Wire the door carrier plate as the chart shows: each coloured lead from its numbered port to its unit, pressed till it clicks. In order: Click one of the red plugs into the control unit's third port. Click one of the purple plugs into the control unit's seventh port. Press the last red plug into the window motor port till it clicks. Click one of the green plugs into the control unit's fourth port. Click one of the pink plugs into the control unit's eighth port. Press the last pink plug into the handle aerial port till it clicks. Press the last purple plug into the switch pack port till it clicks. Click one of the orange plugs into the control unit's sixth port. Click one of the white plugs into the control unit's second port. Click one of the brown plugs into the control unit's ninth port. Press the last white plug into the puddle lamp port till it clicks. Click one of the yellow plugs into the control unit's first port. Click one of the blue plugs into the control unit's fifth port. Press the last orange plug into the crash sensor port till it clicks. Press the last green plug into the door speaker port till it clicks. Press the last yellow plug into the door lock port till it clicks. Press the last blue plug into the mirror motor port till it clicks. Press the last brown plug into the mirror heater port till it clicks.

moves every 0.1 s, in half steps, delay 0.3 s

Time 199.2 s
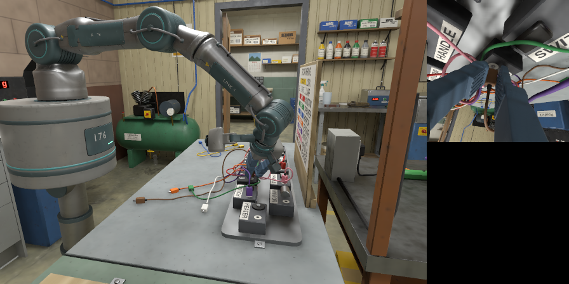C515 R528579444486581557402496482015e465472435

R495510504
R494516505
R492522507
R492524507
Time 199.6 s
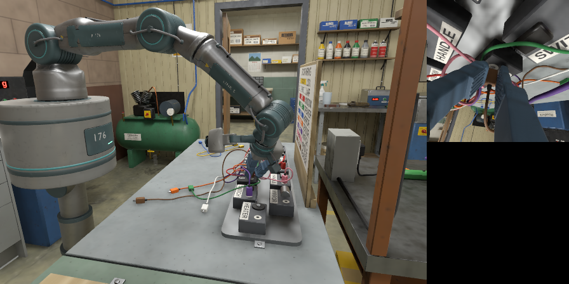C515 R528580444486581557402496482015e465472435

R492518507
hold
R494506505
R496496502
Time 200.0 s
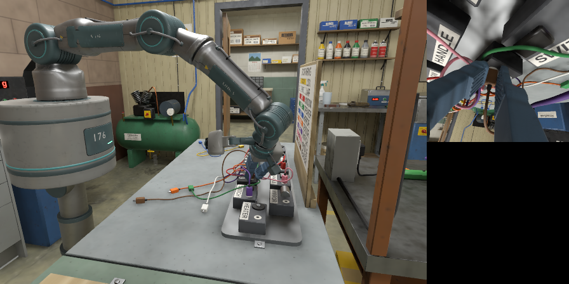C515 R528581444486581557402496482015e465473435

R496494502
hold
hold
R496494502500500500510
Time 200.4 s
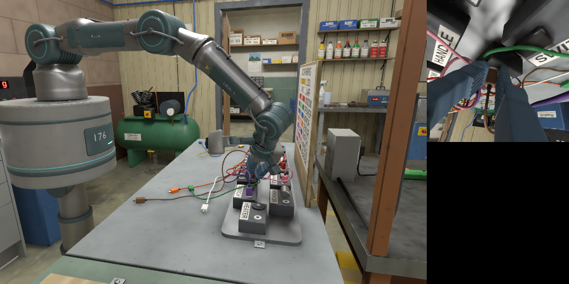C515 R528581444485581557402495482015e465473436

R496494502500500500506
hold
hold
R498494499
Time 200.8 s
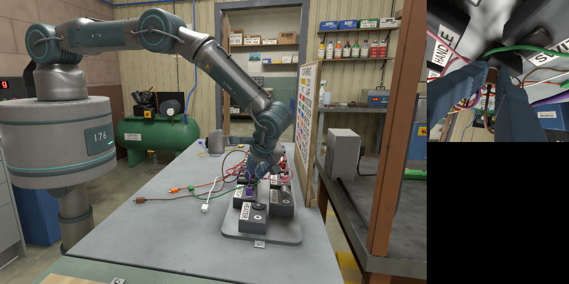C515 R528581444486581556402495482023e465472436

R498490496
R499476487
R501458478499500502500
R498438472492502507500
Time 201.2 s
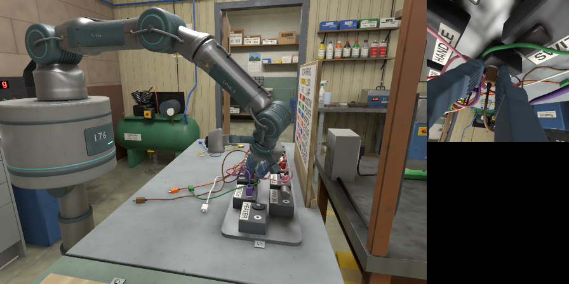C515 R528580443486581556402495482022e465471435

R491420469482504514500
R476412472468508524500
R460414481450514531500
R449430485435516534503
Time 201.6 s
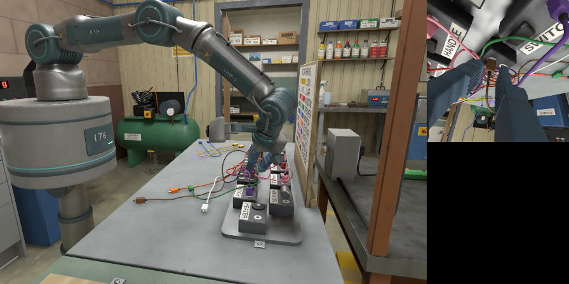C515 R527568437482584552402489484022e464463435

R442450488426518533500
R439474485422516529504
R437492484417514522500
R437506484416510513500
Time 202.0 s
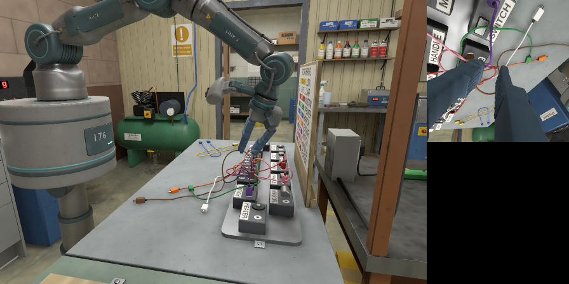C515 R518554433467593517406465506024e463443445

R436512486415504505500
R436524486420496498500
R441540486427490491500
R448562487441486489500
